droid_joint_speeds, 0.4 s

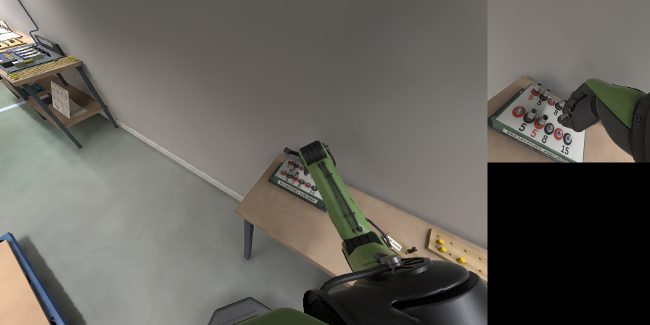R joints 13 31 98 -87 53, 520 -421 150, 2 -3 -100, 59 -80 3, 6, tips 15 37 125, 23 58 125, 6 58 125, -10 43 56. Torso joints 823. Base. Head -17 49. Camera 125 -23 755, 63 -20 -75, -30 -96 0

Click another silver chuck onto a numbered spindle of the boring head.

[-0.10, -0.04, -0.04, 0.26, -0.31, 1.00, 0.000, 0.000, 0.000, 0.000, 0.000, 0.000, 0.000, 0.000, 0.000, 0.000, 0.000, 0.000, 0.000, 0.000, 0.000, 0.000, 0.00, 0.00]
